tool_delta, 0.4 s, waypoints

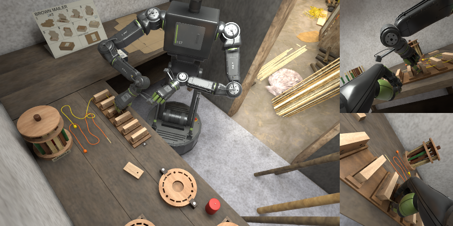R -180 957 775, -21 95 23, -74 0 -67, 6, tips 15 32 125, 16 62 126, 6 43 75, -10 40 66, -21 39 59. L -15 924 817, -56 77 -30, 43 58 69, 0, tips 16 -41 124, 24 -50 125, 6 -50 125, -10 -41 60, -22 -40 55. Base. Camera 1001, 7 77 63, 100 -9 0

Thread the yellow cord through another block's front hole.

R504500510500499500501t500500500i500500500m500500500r500500500l500500500 L500500500t500498499i500502499m500501499l500500500 B500500500
